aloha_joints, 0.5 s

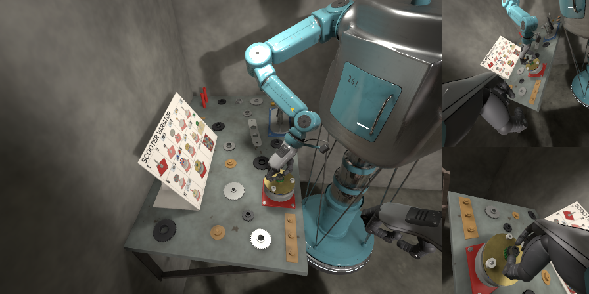R joints 79 11 -116 108 30 -78 110, 393 6 99, 0 0 -100, 100 9 0, 15, tips 18 26 107, 17 67 108, 7 43 71. L joints 42 87 -40 113 113 -63 -47, 373 350 283, 0 0 -100, -42 91 0, 14, tips 17 -27 106, 17 -68 108, 6 -44 74. Torso joints 430. Base. Camera 692 438 757, -18 -71 -69, -93 35 -12
[0.732, 1.517, -0.691, 1.966, 1.980, -1.100, -0.814, 0.15, 0.017, -0.027, 0.106, 0.017, -0.068, 0.108, 0.006, -0.044, 0.074, 1.384, 0.191, -2.020, 1.882, 0.516, -1.360, 1.926, 0.15, 0.018, 0.026, 0.107, 0.017, 0.067, 0.108, 0.007, 0.043, 0.071, 0.430, 0.000, 0.000, 0.000]

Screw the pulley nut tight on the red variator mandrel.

[0.731, 1.518, -0.692, 1.965, 1.982, -1.100, -0.817, 0.15, 0.017, -0.026, 0.107, 0.017, -0.068, 0.107, 0.006, -0.044, 0.074, 1.667, 0.253, -2.326, 1.797, 0.567, -0.363, 1.213, 0.15, 0.017, 0.026, 0.107, 0.017, 0.068, 0.108, 0.007, 0.043, 0.074, 0.430, 0.000, 0.000, 0.000]
